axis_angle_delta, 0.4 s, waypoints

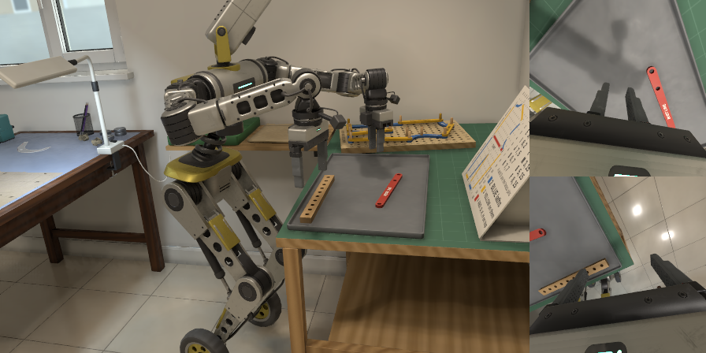R 490 -310 163, 0 0 -100, 0 -100 0, 110. L 480 147 89, 0 0 -100, 81 -59 -1, 30. Base. Camera 1002 -1280 564, -52 78 -34, 85 52 -9

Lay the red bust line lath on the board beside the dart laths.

right position: 0.0 0.0 0.0; rotation: 0.95 0.31 0.02 0.1
left position: 5.4 -8.4 -0.1; rotation: 0.00 -0.01 1.00 26.1
base: 0.0 0.0 0.0
